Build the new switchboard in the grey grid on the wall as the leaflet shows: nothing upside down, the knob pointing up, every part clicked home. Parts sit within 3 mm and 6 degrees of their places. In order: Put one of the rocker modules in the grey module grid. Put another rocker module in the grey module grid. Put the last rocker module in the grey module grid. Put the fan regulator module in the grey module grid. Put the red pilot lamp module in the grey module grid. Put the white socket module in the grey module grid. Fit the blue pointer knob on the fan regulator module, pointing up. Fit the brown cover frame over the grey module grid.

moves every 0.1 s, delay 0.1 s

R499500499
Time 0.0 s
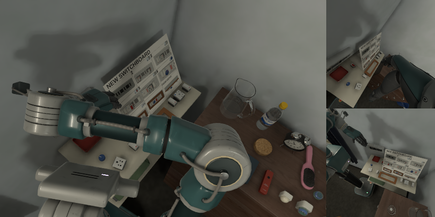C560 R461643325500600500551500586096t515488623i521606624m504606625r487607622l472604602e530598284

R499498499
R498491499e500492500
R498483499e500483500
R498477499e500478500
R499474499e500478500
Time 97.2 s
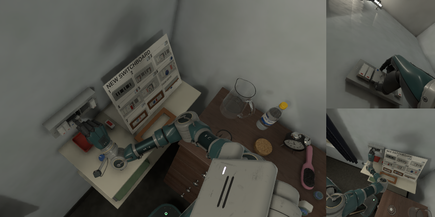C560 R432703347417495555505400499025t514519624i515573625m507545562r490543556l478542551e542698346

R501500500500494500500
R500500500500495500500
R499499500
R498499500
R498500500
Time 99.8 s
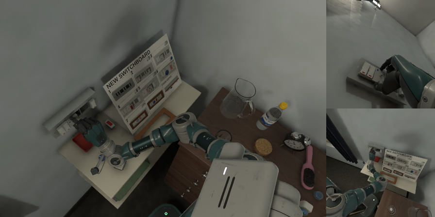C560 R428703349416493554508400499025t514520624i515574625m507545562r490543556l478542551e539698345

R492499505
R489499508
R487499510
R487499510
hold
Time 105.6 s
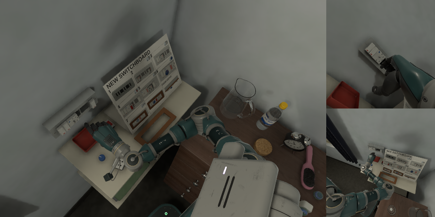C560 R445717347446561559445422530042t515508624i515585626m507544574r490540565l478540558e558695353

R507514518493505483500l500499501e497486509
R506515518493505482500
R506515518492505482500
R506515517492505483500
R506516517492505483500
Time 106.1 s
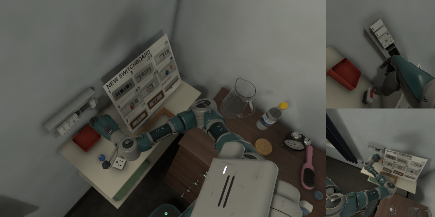C560 R450726358474581553427448544042t515508624i515585626m507544574r490540566l478539560e556688357

R506516517492505483500
R505516515492505482500e486489504
R505515512492504482500e483489503
R503513510492504483500e482492501
R503510507493505484500e481494499
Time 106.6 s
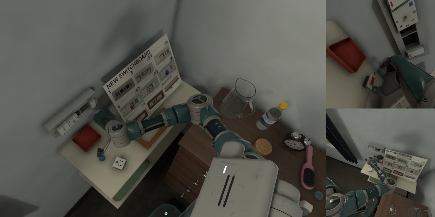C560 R454735367507591541419481556042t515508624i515585626m507544574r490540566l478539560e550683358

R502506504495504489500
R501503501497502494500
hold
R500500499
hold
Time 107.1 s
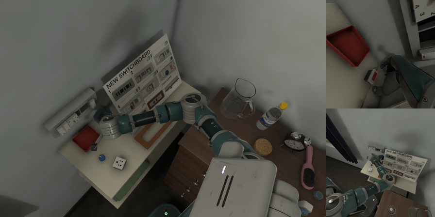C560 R456739369525591533421500561042t515508624i515585626m507544574r490540566l478539560e544682358

hold
hold
R499504497500500499500
R498508495t501507500i500494500r500500499l501501499
R499510496t501502500i500498500r501500500l501500500
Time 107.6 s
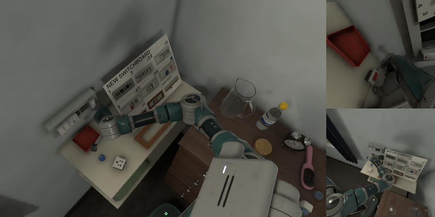C560 R455740369526591533421500561041t515508624i515585626m507544574r490540566l478539560e544682357

R500510498t500505500i500496500r500500499
R500507498t500499500i499500500r500500501
R500504498
Rt500499500i500501500
hold
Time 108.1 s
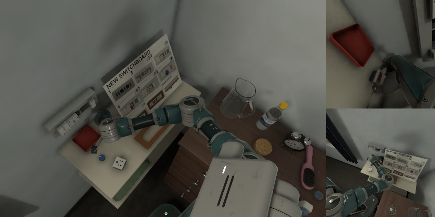C560 R455744368526591533421500561036t515512624i515581626m507544574r490540566l479539560e543684356

hold
Rt500505500i500494500
R500500498t500511500i500488500
Rt500512500i500488500
Rt500511500i500487500
Rt501503499i501494499r500500499
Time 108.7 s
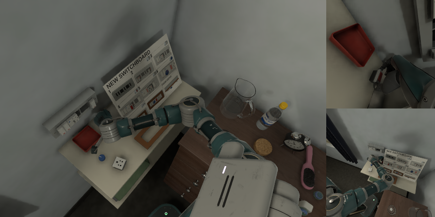C560 R455744368526591533421500561026t515518625i515574626m507544574r490540567l479539560e543684356

Rt501511498i502486497m500500498r500500497l500500498
Rt502520495i504479494m500500497l500500497
Rt502522495r500500497l501500497
Rt502524494i503477493m500500497r500500497l501501497
Rm500500497r500500497
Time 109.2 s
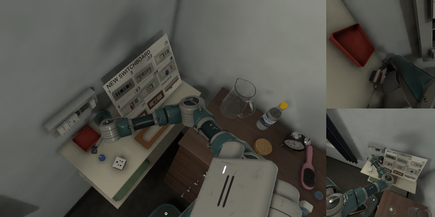C560 R455744368526591533421500561025t515519624i516572626m507544571r490540563l479539557e543684356

Rm500500497r500500497l500500498
Rm500500497r500500497l500500498
hold
R500498498m500500497r500501497l500501498
R499497497501500500500
R499493496503500503500m500500497l500501498
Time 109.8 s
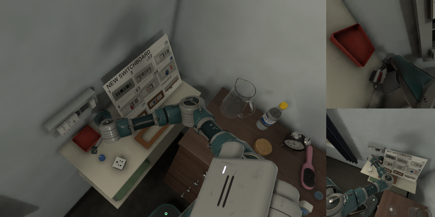C560 R455744368526591533421500561025t515519624i515572626m507544566r490540558l479540553e543684356

R498489494506500508500
R499485492509500512500m500501498r499501499l500501499
R499481491511500514500
R499479489512500515500e508502501
R498479488513501515500r500502499e506503500
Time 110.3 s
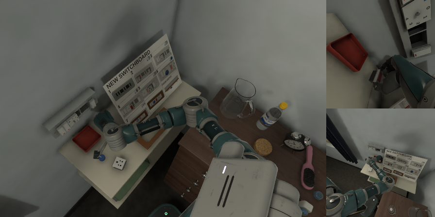C560 R454736365509589546423477559025t515519624i515572626m507545563r490542557l478541551e547686356

R498479488513501515500e505504499
R499479488513500516500
R500479488513500516500
R501479488512500515500
R500479487512500515500
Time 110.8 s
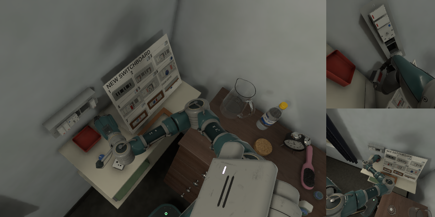C560 R453725360484575564436443551025t515519624i515572626m507545563r490543556l478541551e550688356

R499480487513500516500e498505496
R499481487513500516500e495505496
R499481487512501515500e494505495
R498481487512501515500
R496481487513500516500
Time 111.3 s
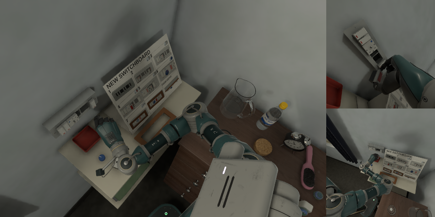C560 R452713355466552578457417536025t515519624i515572626m507545563r490543556l478541551e549691353

R494483488513500515500
R490484489512500515500e488511488
R487488491512500516500e487515484
R485493493513500516500e487518480
R486497495512501514500e486516480
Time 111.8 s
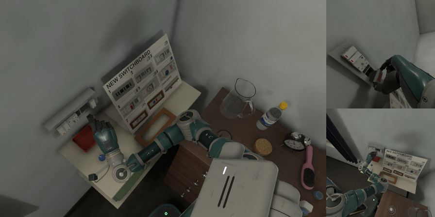C560 R447704350454522586484403516025t515519624i515572626m507545563r490543556l478541551e543697347

R488499496511500512500e486513482
R492500498508500510500e490510486
R495501499504500505500e496508490
Re499505494
R499500498
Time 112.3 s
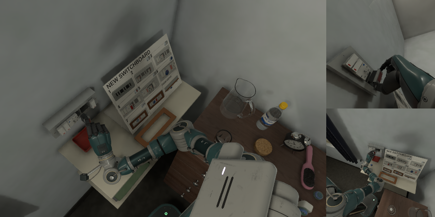C560 R442703349453502588501400503025t515519624i515572626m507545563r490543556l478541551e538703339

hold
hold
R499499499
hold
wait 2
R496499500501501500500
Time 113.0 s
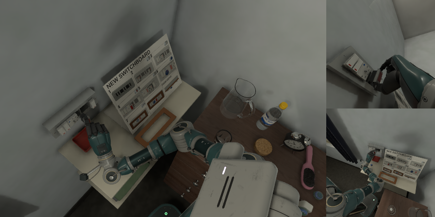C560 R441703349453502588501400503025t515519624i515572626m507545563r490543556l478541551e538704338

R492499502502502499500
R491499504
R492500505
R493500504
R494499503
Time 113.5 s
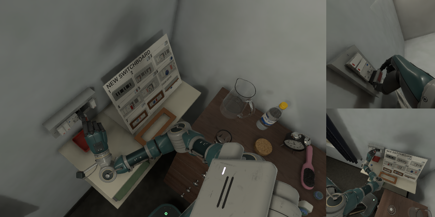C560 R438702352455501589500400501025t515519624i515572626m507545563r490543556l478541551e535703337

R495499503
R496500503
hold
hold
hold
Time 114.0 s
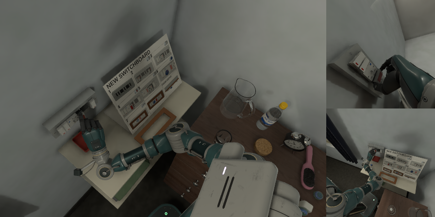C560 R436702354455501589500400501025t515518624i515572625m507545563r490543556l478541551e533703337

R498499500
R496499502
R494499503
R493500504
R491500505
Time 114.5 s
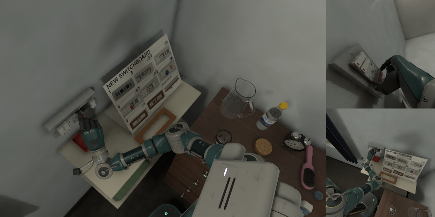C560 R434702355455501589501400501025t514518624i515572625m507545563r490543556l478541551e532703336

R491500505
R490499506500500500500
R489500508t505523495i503478494
R490500508t504523495i504477494
R493500505
